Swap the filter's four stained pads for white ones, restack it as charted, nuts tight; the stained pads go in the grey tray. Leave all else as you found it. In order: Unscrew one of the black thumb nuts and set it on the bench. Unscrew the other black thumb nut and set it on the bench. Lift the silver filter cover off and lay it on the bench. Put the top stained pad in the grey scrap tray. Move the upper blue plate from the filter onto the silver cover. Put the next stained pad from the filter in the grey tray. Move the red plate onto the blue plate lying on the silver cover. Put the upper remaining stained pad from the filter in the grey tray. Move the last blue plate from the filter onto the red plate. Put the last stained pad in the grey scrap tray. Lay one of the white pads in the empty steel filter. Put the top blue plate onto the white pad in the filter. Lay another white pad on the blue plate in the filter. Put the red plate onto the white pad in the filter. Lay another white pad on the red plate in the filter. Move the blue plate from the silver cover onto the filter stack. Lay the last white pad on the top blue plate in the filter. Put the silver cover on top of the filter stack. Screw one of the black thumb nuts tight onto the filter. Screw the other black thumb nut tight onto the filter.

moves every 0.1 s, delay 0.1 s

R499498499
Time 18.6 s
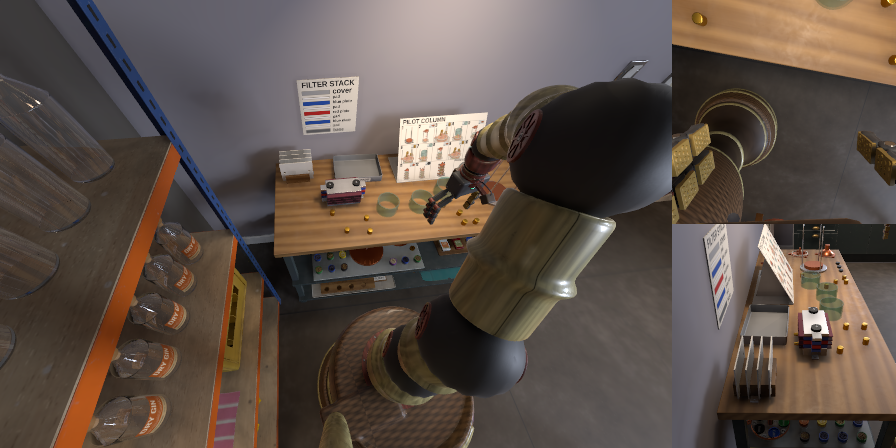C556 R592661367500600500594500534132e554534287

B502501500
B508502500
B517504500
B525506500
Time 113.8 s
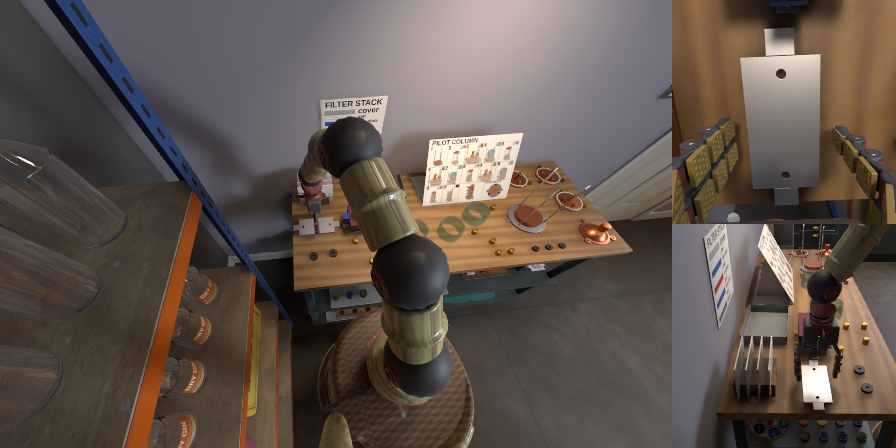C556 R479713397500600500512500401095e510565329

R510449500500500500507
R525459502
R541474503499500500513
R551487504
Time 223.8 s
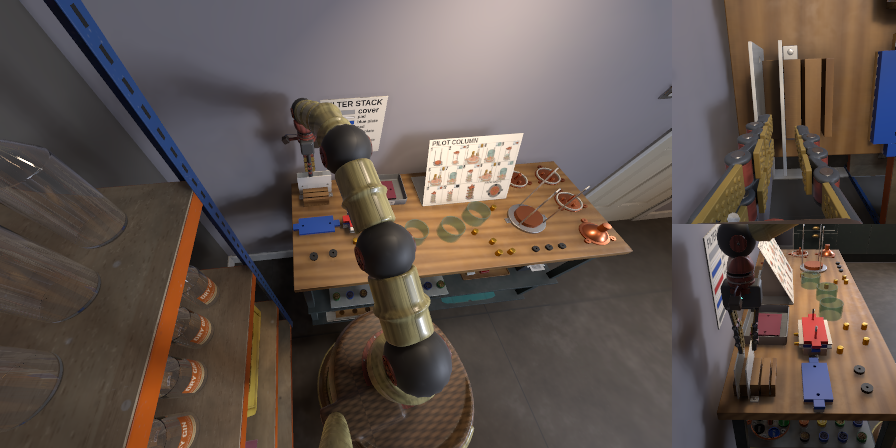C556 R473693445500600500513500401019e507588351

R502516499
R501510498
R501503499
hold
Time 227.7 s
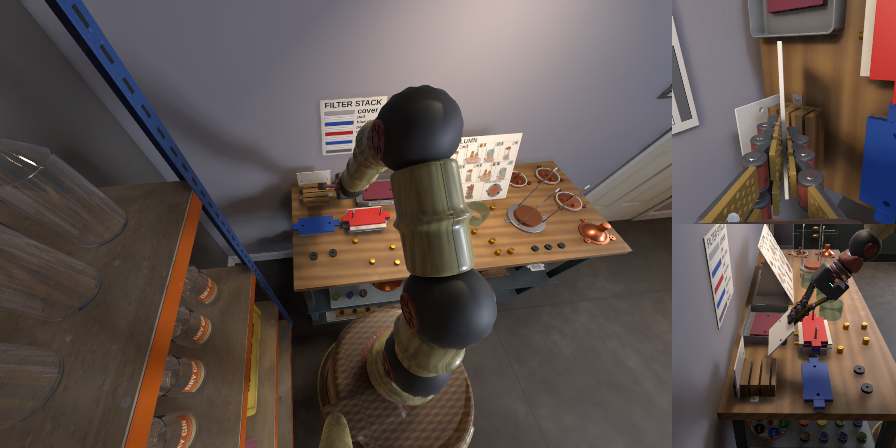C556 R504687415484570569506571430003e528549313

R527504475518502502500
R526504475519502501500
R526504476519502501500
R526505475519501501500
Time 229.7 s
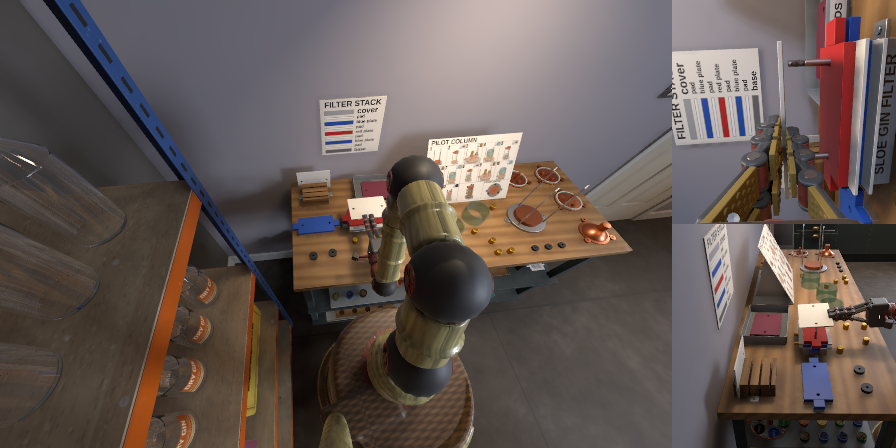C556 R533700387488507599501600493003e541592334

hold
hold
R500500498
R500501498
R500502498
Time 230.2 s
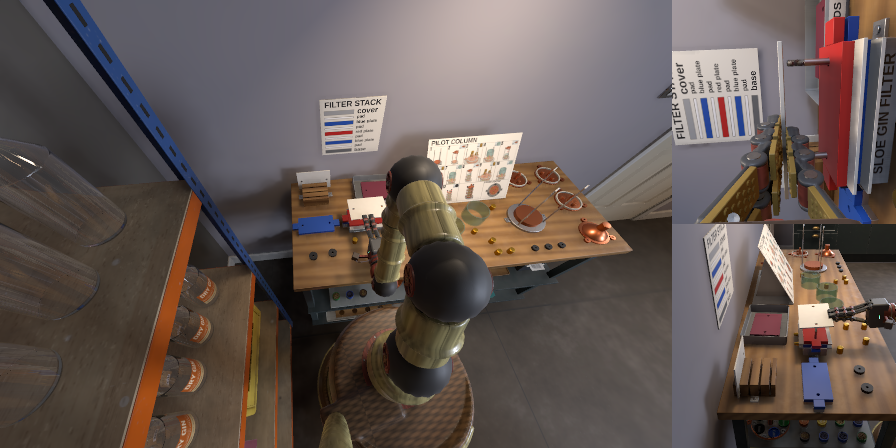C556 R533700387488507599501600493003e541593335

R500503499
R500503499
R500502499
hold
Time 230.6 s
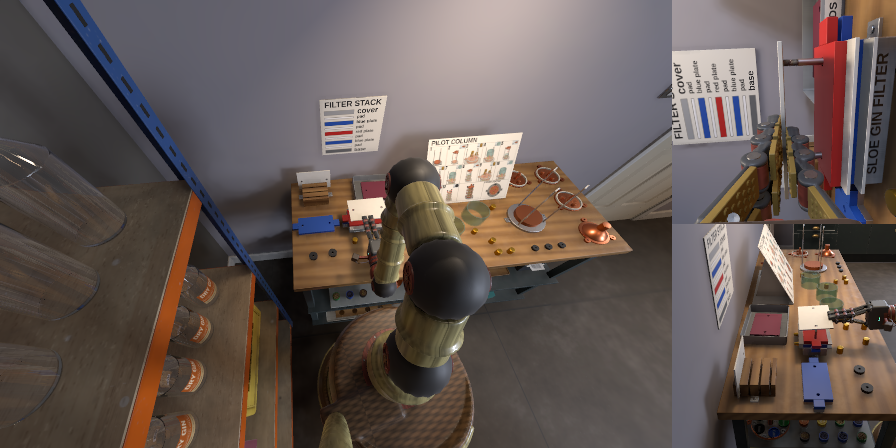C556 R533702387488507599501600493003e541594335

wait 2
R501499499
R501501499
R500508499
R500514499
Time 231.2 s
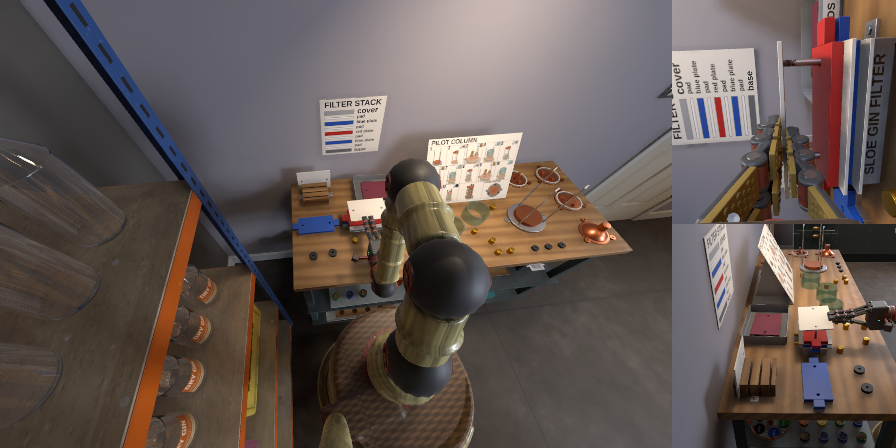C556 R533703387488507599501600493003e541596336

R500515499
R500513499
R500511499
R500508499500500500510
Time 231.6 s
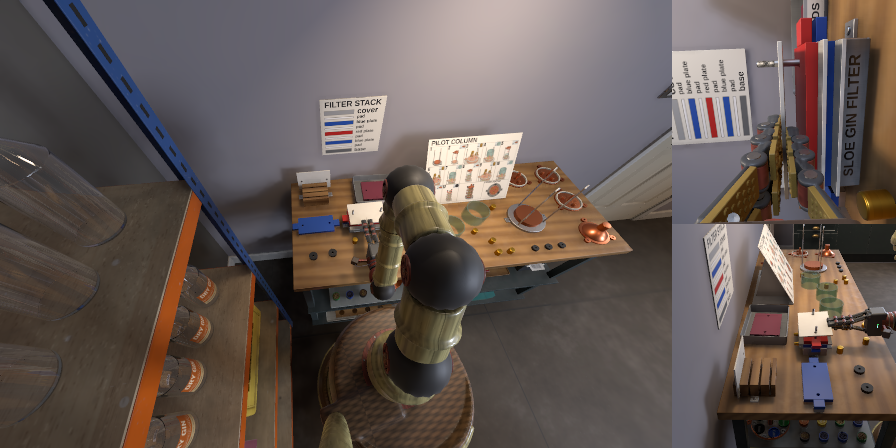C556 R533710386488506599501600494003e541604338

R500504499500500500507
hold
hold
hold
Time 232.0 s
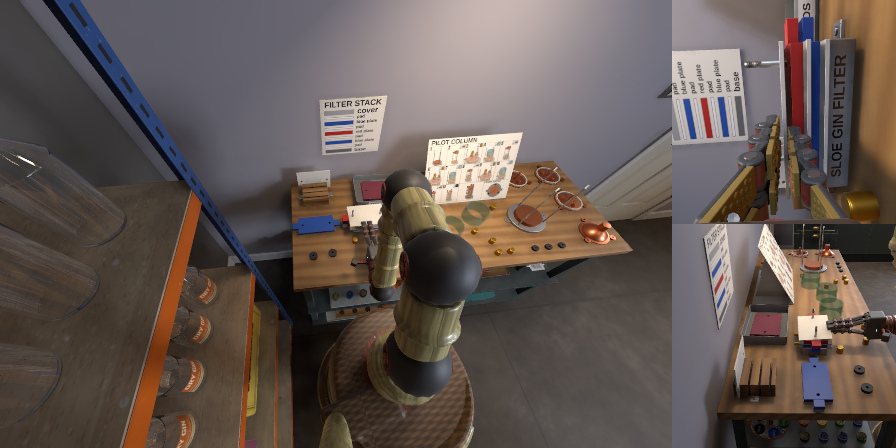C556 R533712386488506599501600494013e541605338

hold
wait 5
R500498498
hold
hold
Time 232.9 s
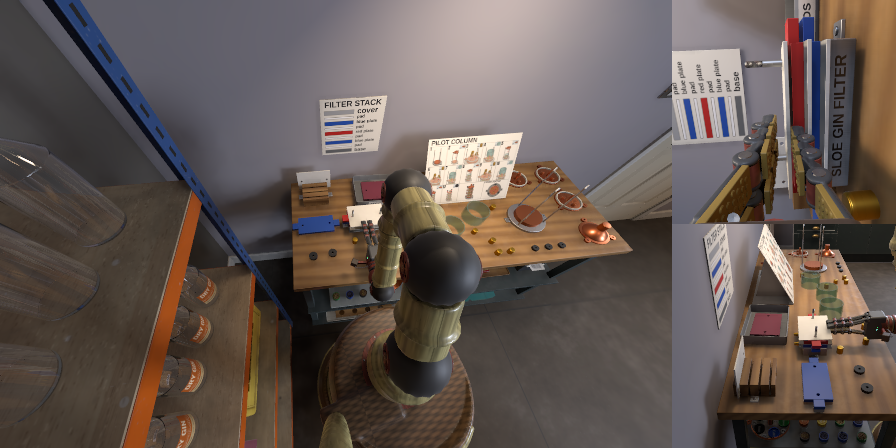C556 R533712386488506599501600494013e541605338

hold
R502498489
R503497480
R503489477
R502479482499500500503
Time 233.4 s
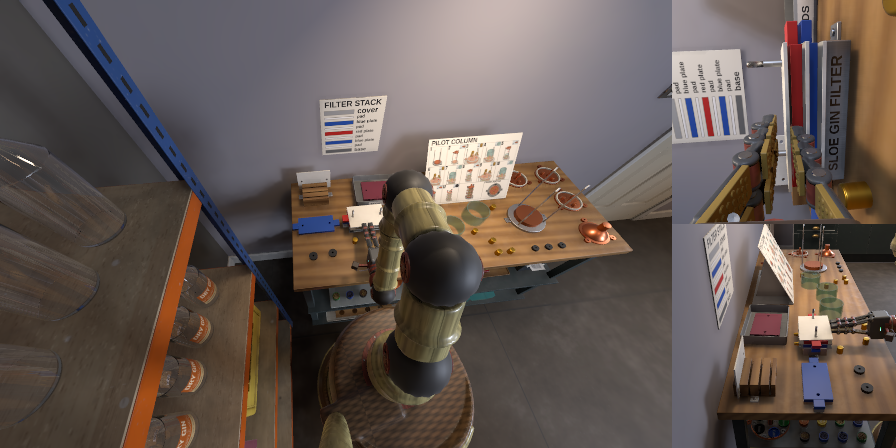C556 R533711381488507599501600493013e542604337

R498466491497500500500
R493459499495499500511
R486469505490498501500
R480485508485498501517
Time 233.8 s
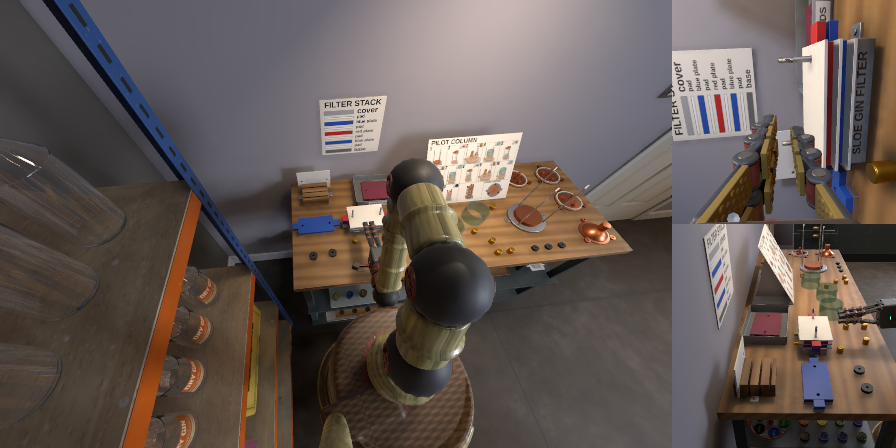C556 R531697378488513598501599487017e539583329

R476494509482498501500
R476496508481498500511
R477496507482498500500
R478496507482498500513
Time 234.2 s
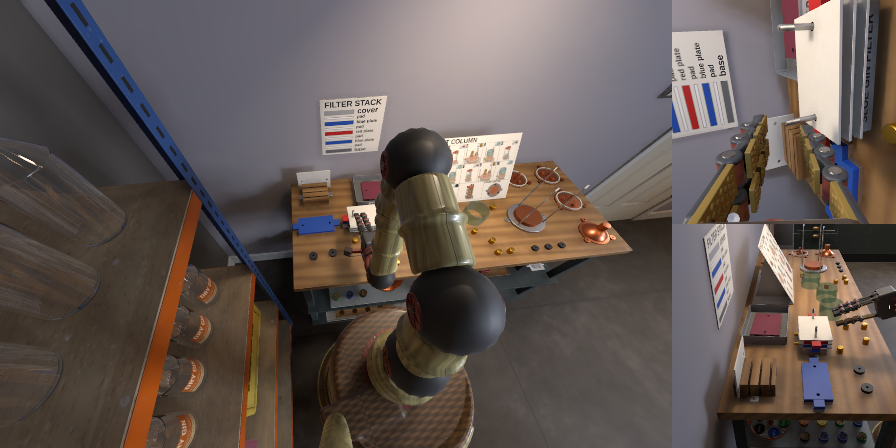C556 R521695383485538591501592461038e532562319

R478497507481498500500
R478498508481498499513
R477499508481498499500
R477500508481498499513
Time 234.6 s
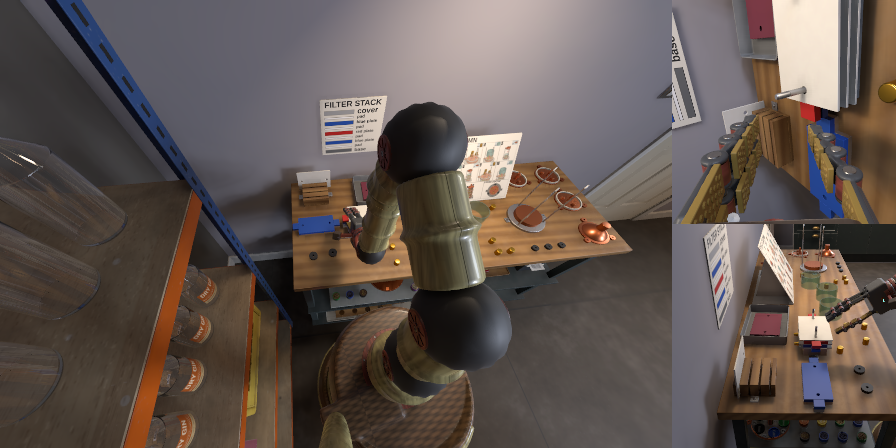C556 R511694387483562577503578438054e528548310

R478501507481498498500
R478501507481498497513
R478502507481498497500
R477503507481498497513
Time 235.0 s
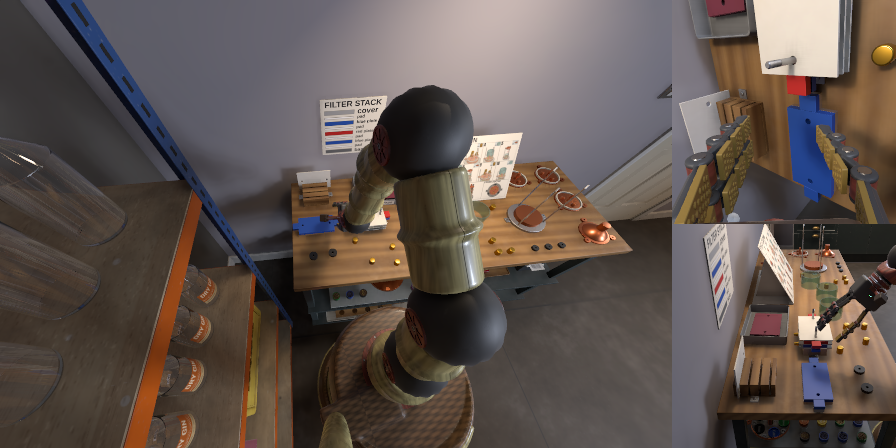C556 R501695390484581556507557418070e525544308

R477504507482499497500
R478504507482500496513
R477505506482500495500
R476505507483499494513
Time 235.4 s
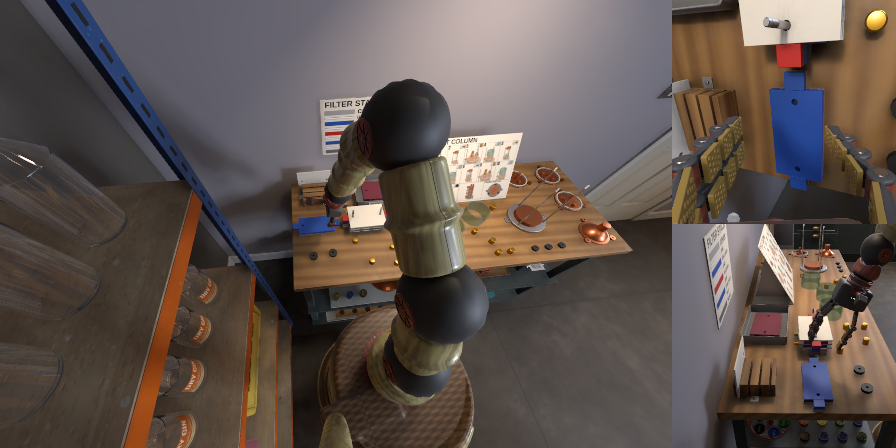C556 R491698394489594531510532406086e519548316

R478506507483499494500
R479508507483500495509
R484518505486500496500
R489527503491500497500
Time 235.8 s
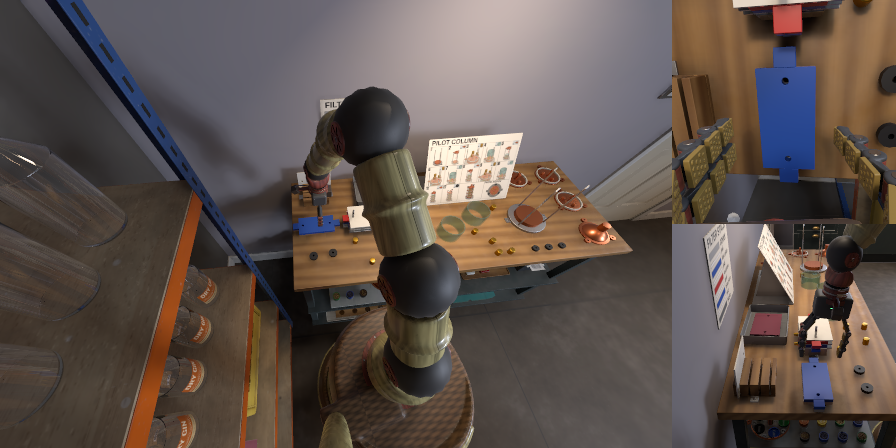C556 R481702397498600506512506401100e511558327

R495528501496500498500
R499520500
R502510498
hold
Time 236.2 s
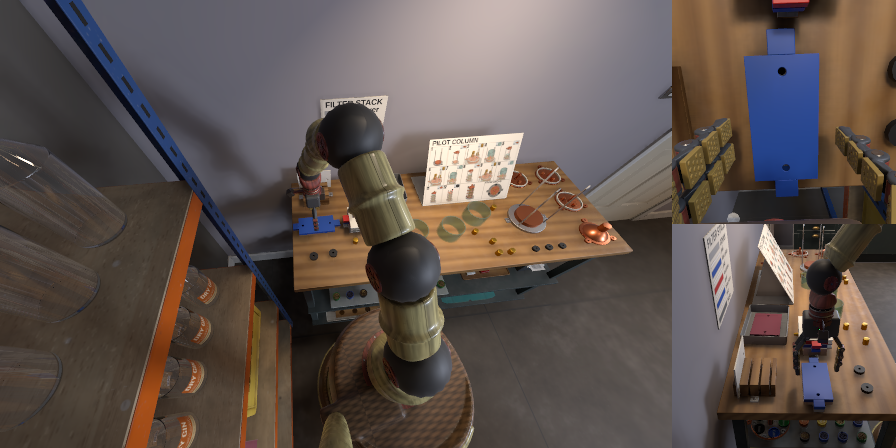C556 R479713397501600499513499401100e508565332

hold
hold
R501499500
hold
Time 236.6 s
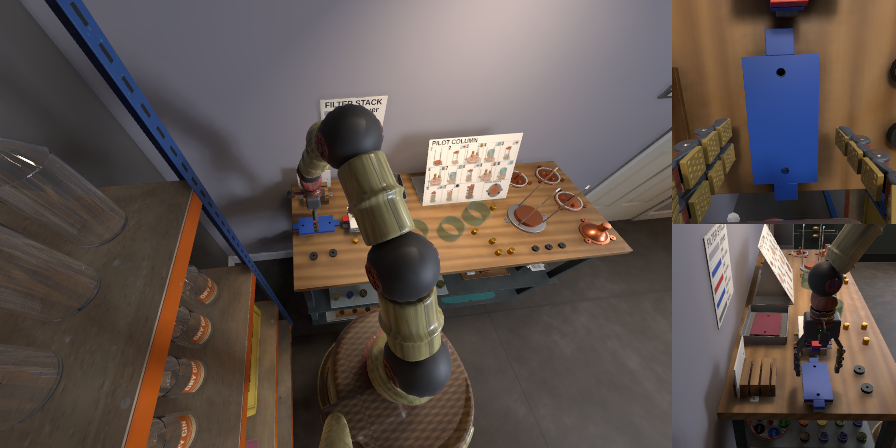C556 R479714397500600500513500401100e507565333

hold
R502499500
hold
hold
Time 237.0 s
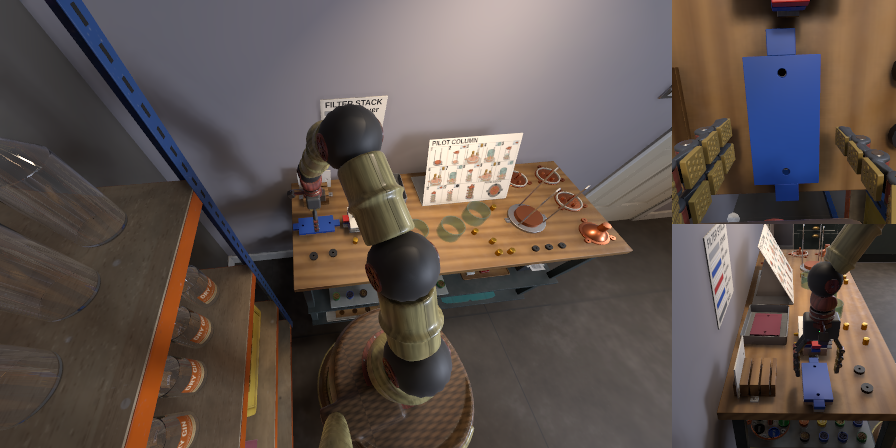C556 R479714398500600500513500401100e508565333

hold
R501507499500500500495
R501516499
R501520499
R501517500500500501500
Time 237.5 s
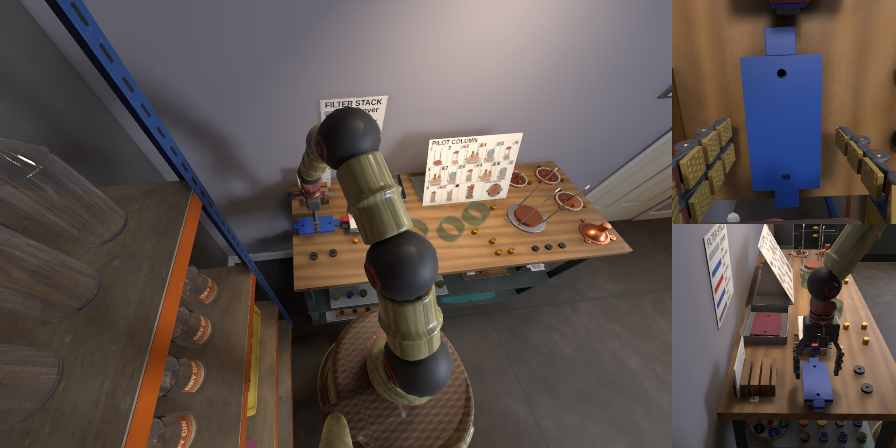C556 R479719398501600500513500401100e506569336

R501509499
hold
hold
R501498499501500500480
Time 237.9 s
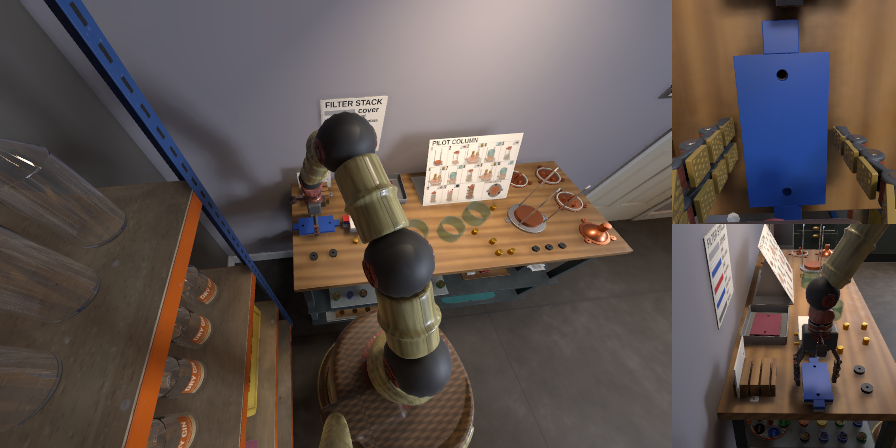C556 R479723397500600500513500401095e506571337

hold
R501499500500500500500
hold
hold
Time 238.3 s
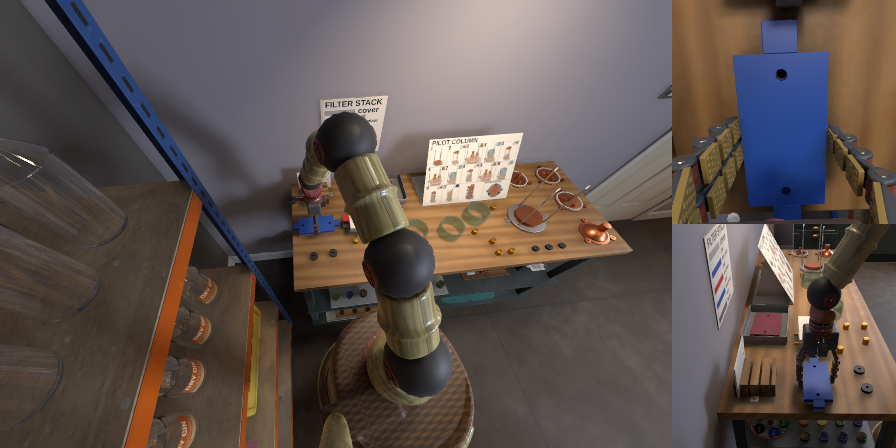C556 R479723398500600500513500401082e506571337

hold
R502498499500500500492
hold
hold
Re497503508
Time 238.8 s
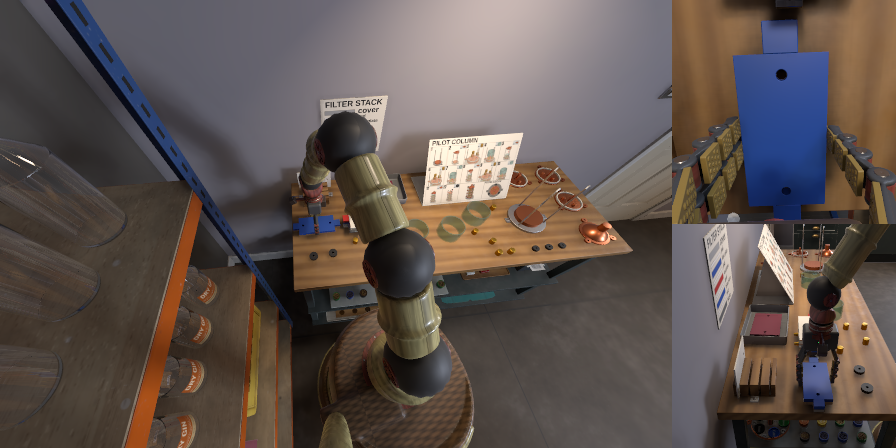C556 R479723397500600500513500401081e506571337

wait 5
R501498499
hold
hold
R501487499
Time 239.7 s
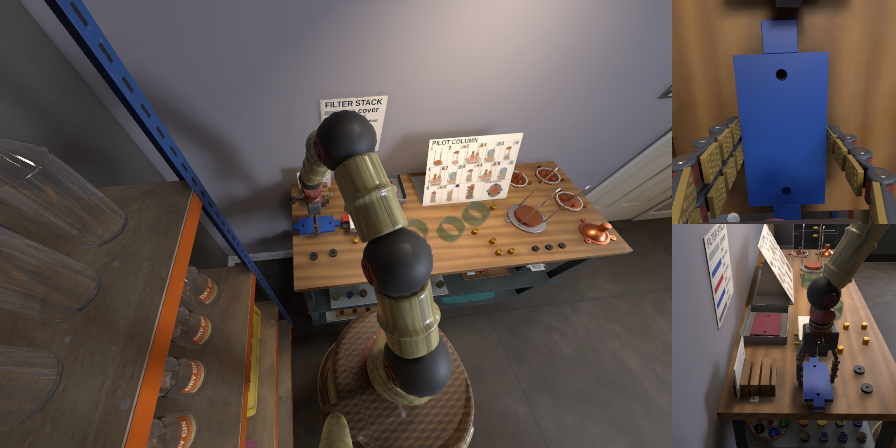C556 R479723397500600500513500401081e506570337

R501475499
R501462500
R502454499
R504449500
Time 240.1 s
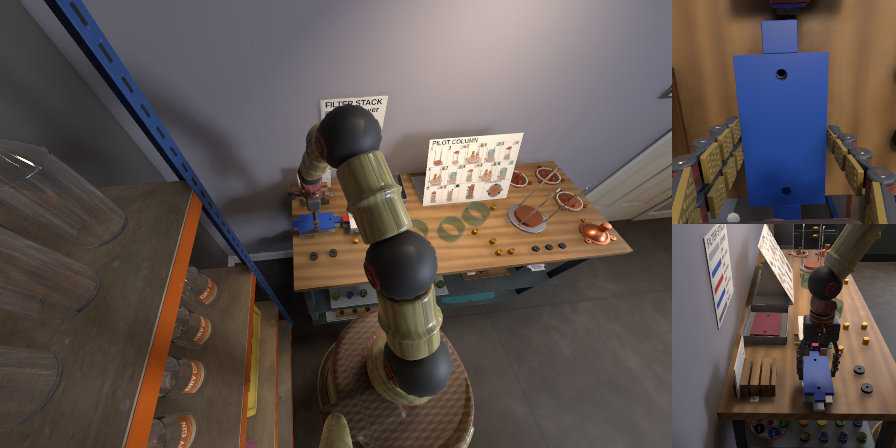C556 R479711397500600501513501401081e509561330

R510449500
R525460501
R540473503
R550487504
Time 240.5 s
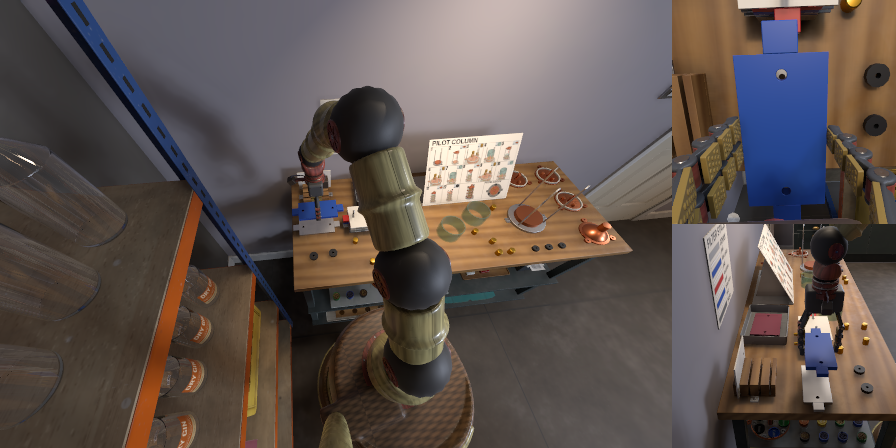C556 R486693398500600500513500401081e517552324

R553495504
R553499503
R553498503
R553498503
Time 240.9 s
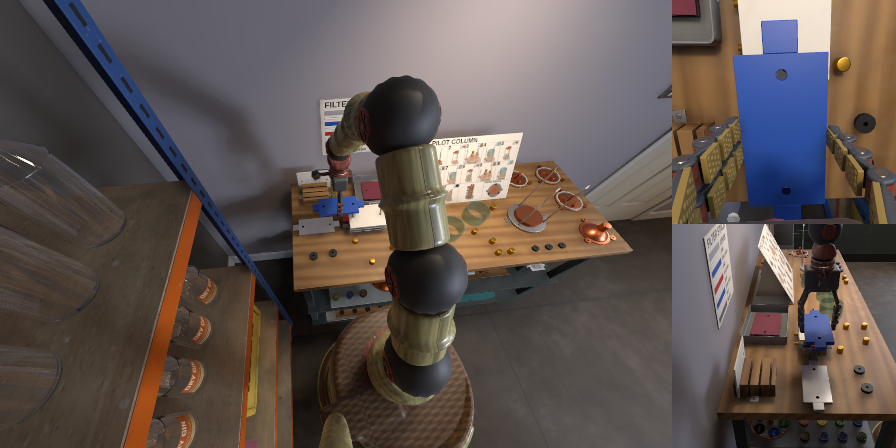C556 R508691400500600500513500401081e527550324

R552498504
R548499503
R541501502500501500500
R524508501
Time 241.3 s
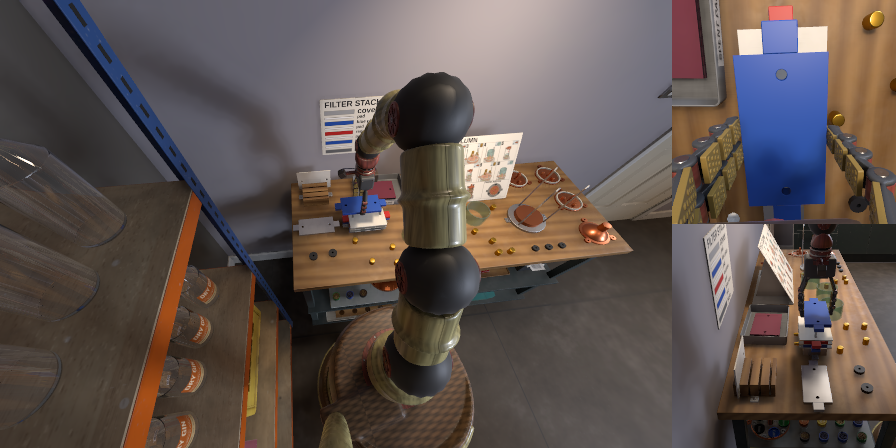C556 R530691402499600500512500401081e537550325

R508513500500500499500
R499510499
hold
R499498498
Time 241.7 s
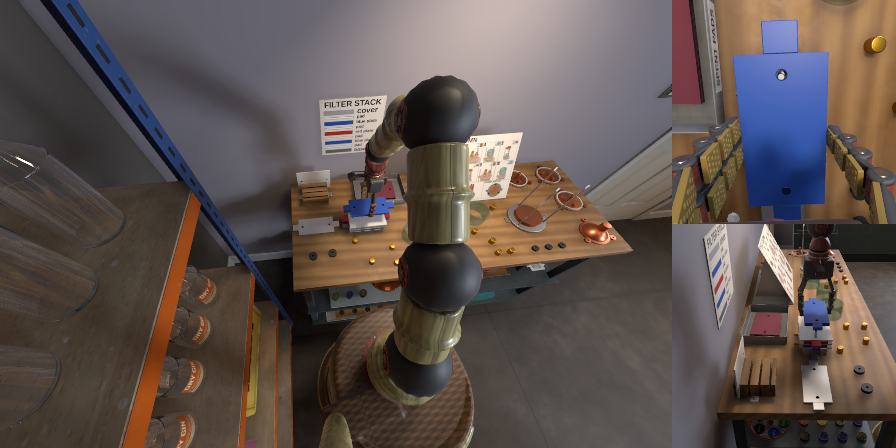C556 R534696402500600500512500401081e537552327

hold
hold
hold
hold
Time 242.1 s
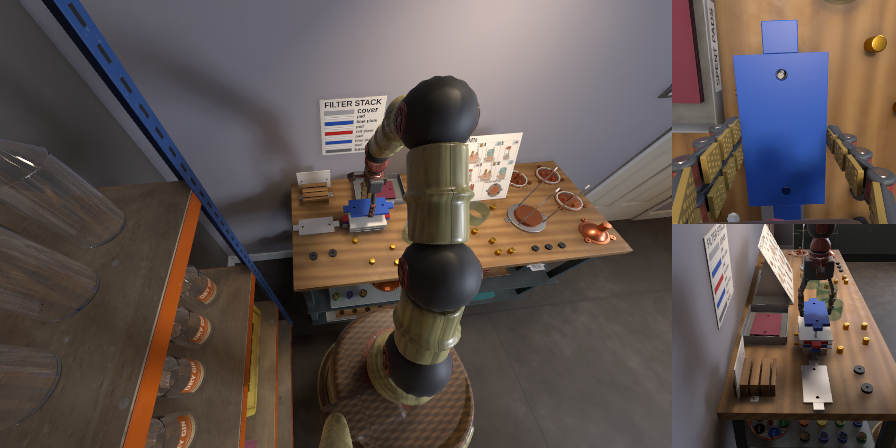C556 R534696402500600500512500401081e537552327

R498498499
hold
hold
R500498499
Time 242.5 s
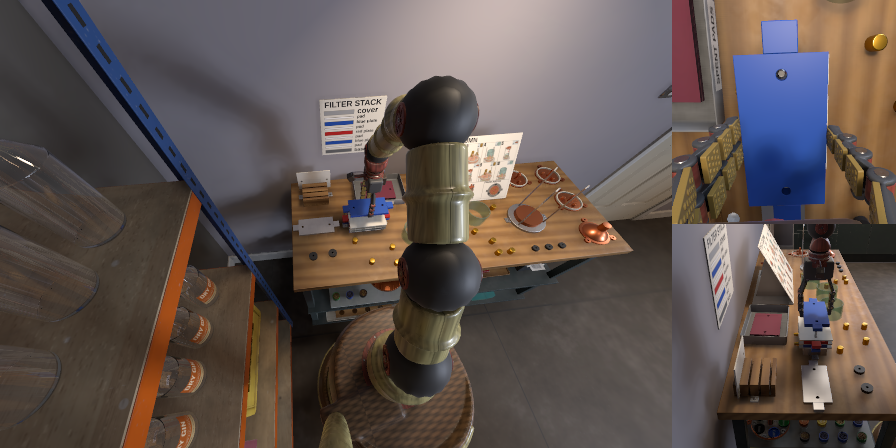C556 R533696402500600500512500401081e537552327

hold
R500499499
R500501499
R500503499
R500503499
R500502499
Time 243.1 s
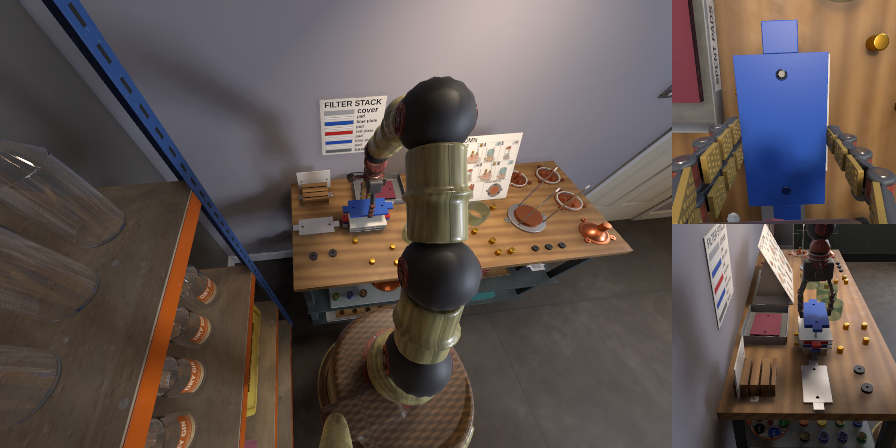C556 R533697402500600500512500401081e537553328

R500502499
R500501499
hold
R500498499
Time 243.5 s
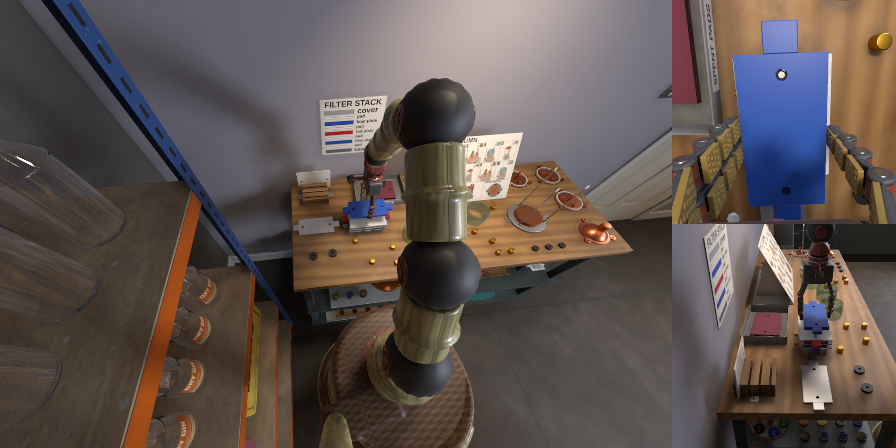C556 R533699402500600500512500401081e537553329

hold
hold
R500506499e499505510
R500514499e499510514
R500516499e499512513
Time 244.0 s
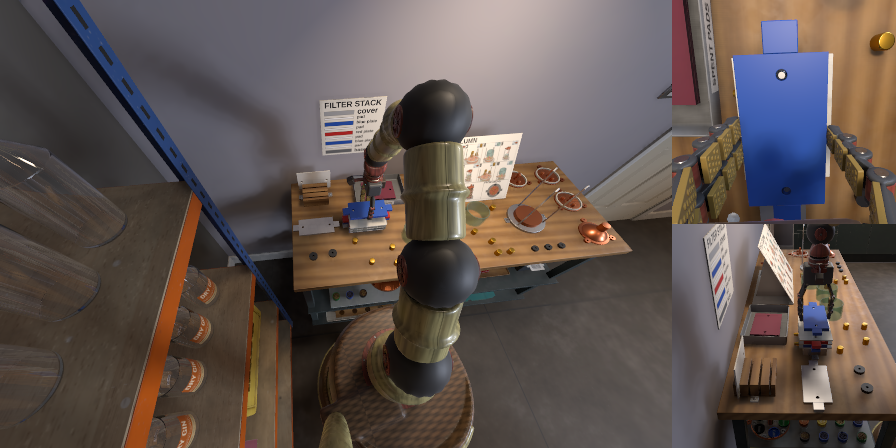C556 R533703403500600500512500401081e537556331

R500514498e499512511
R500511498e498510510
R499509498500500500513e498509509
Re499507507
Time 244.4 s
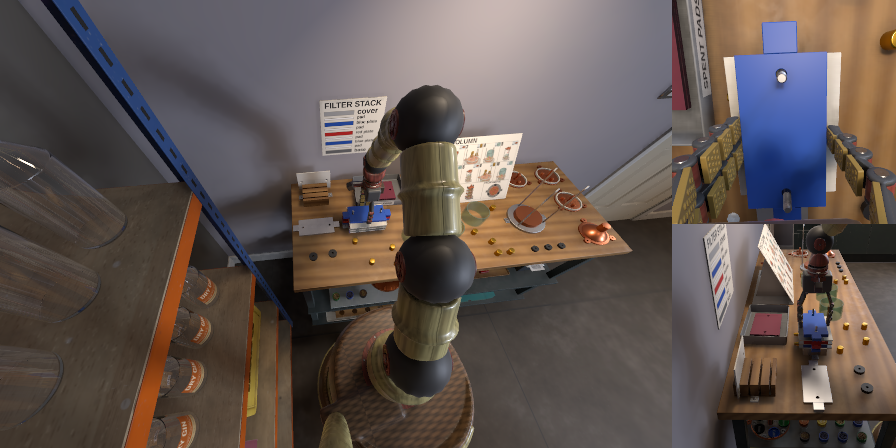C556 R533709402500600500512500401082e537558334

R500502498
hold
hold
hold
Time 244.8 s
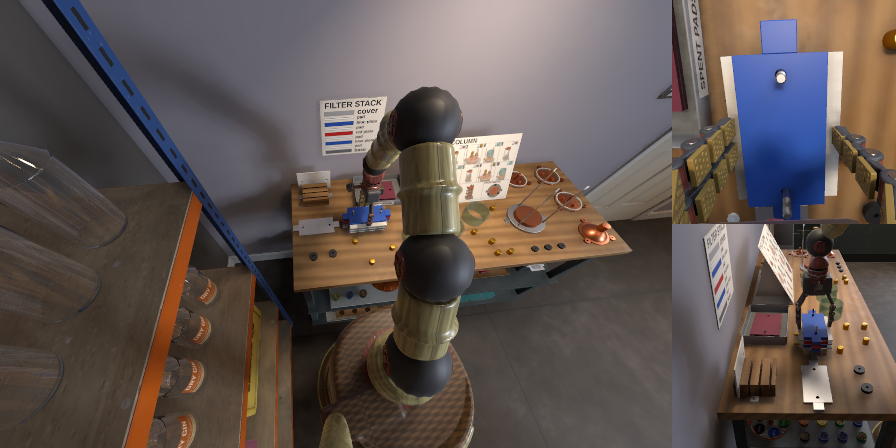C556 R533710402500600500512500401095e537559334

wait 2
R500498499
R500496499
R500487499
R500476499
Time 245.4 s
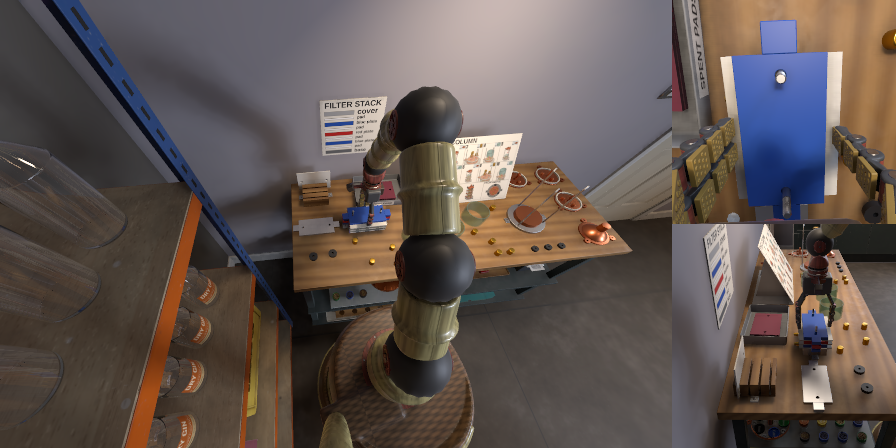C556 R533709402500600499512499401095e537558333

R500463499
R498456500500500500493
R487462510
R475475519500500500482
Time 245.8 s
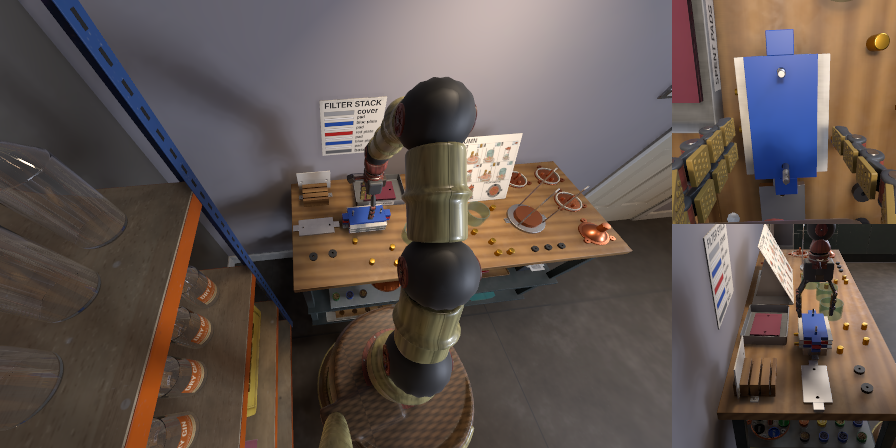C556 R532693403500600500512500401095e536551326

R465488528
R460495533500500500472
R458498533
R458497532500500500468
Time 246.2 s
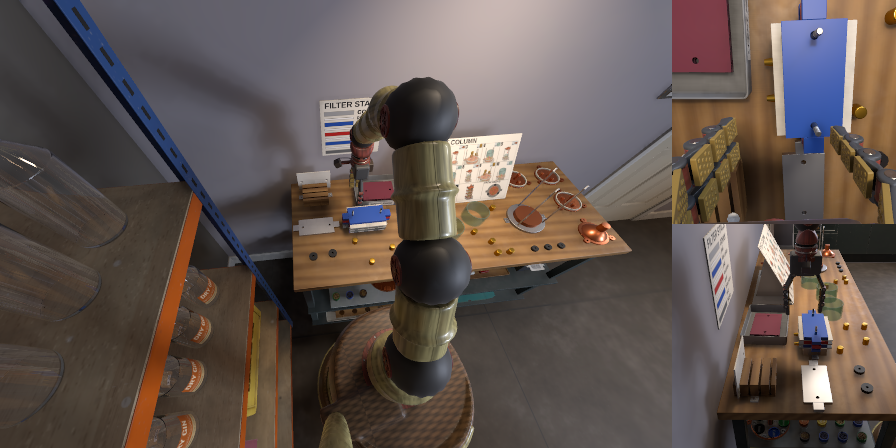C556 R517689416500600500512500401084e529557333

R459496531
R459496532501500501474
R459498533
R459498533501499501482
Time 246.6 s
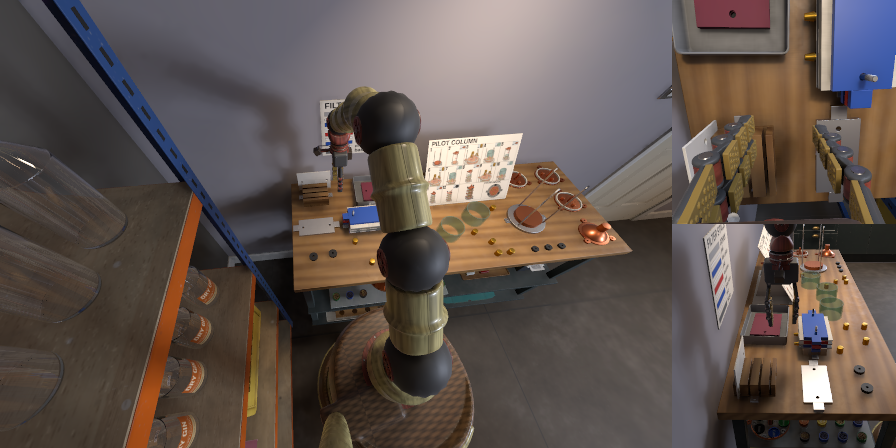C556 R499688430500600499512499401049e520567342

R459498533
R460497533501500500485
R462497530
R467498527501500501490
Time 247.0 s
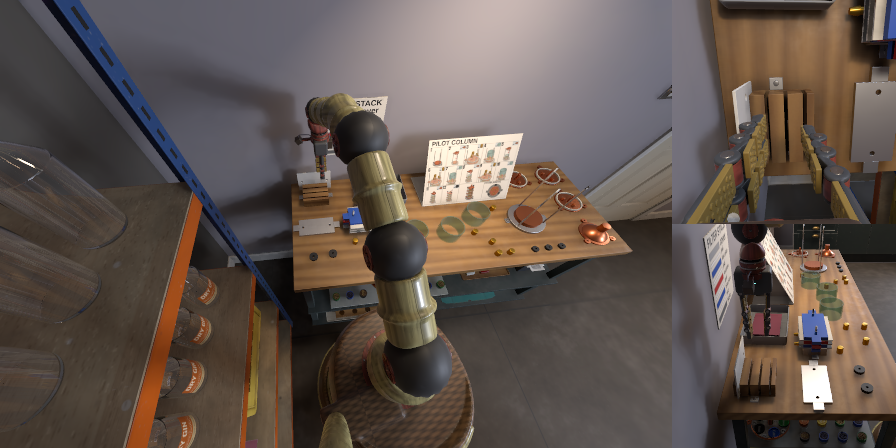C556 R481688444501600499513499401028e510584351

R475498521501500501500
R483498514
R492498506
hold
